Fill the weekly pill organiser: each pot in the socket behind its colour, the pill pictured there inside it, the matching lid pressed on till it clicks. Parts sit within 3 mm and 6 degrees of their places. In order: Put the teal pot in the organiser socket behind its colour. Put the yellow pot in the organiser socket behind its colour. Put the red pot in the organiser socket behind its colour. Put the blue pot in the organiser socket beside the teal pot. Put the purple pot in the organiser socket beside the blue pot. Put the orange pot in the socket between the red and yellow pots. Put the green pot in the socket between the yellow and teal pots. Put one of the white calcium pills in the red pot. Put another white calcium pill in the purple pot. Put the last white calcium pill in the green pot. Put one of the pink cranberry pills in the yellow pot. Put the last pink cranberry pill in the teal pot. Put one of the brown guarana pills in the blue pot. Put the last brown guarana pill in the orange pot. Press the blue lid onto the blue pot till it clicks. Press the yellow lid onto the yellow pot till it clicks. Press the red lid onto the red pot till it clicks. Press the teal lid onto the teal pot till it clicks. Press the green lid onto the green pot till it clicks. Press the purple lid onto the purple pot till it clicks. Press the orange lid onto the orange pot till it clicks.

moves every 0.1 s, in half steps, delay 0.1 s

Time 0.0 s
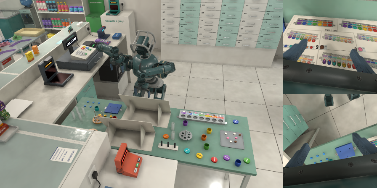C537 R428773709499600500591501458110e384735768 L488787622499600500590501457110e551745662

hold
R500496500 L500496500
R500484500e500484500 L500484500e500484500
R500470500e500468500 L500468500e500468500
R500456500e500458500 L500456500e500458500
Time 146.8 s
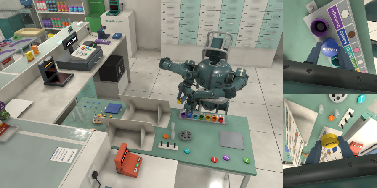C537 R559759562465593486539500408043e537718633 L588829601500600500580500559043e646743564

hold
hold
L500500500500500500510
hold
hold
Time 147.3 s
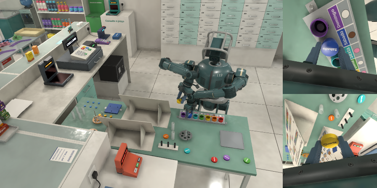C537 R559759562465593486539500408043e537718633 L588829601500600500580500559049e646743564

hold
L500494500
L500482500
L500478500500500500471
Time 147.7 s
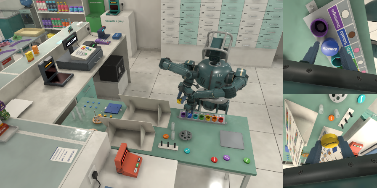C537 R559759562465593486539500408043e537718633 L588829601500600500580500559053e646743564

hold
hold
hold
L500500500
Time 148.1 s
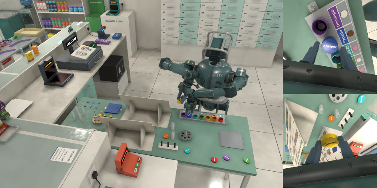C537 R559759562465593486539500408043e537718633 L588826601500600500580500559053e647742564

hold
hold
hold
hold
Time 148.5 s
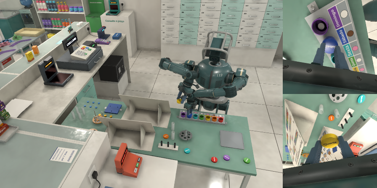C537 R559759562465593486539500408043e537718633 L588826601500600500580500559024e647742564

hold
L500504500
L500510500
L500520500
L500528500
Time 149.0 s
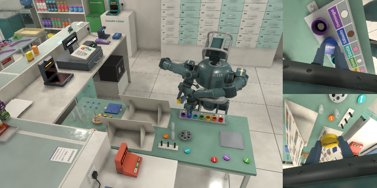C537 R559759562465593486539500408043e537718633 L588827601500600500580500559024e647742564

L500532500
L500530500499500498500
hold
hold
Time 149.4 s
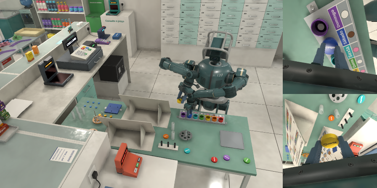C537 R560759563465593486539500408043e537718633 L588828601500600500580500559024e646743564

hold
L502510499
L503490492500502500500
L509480460499508498500
L517476425497516499540
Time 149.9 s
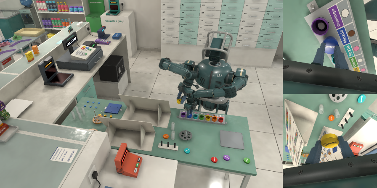C537 R559759562466593486539500408043e537719633 L588827600500600500581500558024e647743564

L524484402496520497500
L524490397494520496500
L524496397494520496500
L524498397495520498500
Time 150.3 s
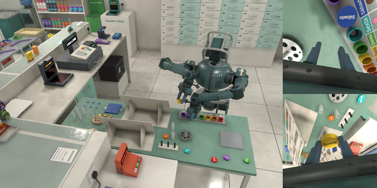C537 R559759562465593486539500408043e537718633 L593823580502600497589500546049e657741558

L525498395496520497500
R504504503 L525498397495520498500
R523522511 L524500397495520498500
R547544519e505500496 L524500397495522498500
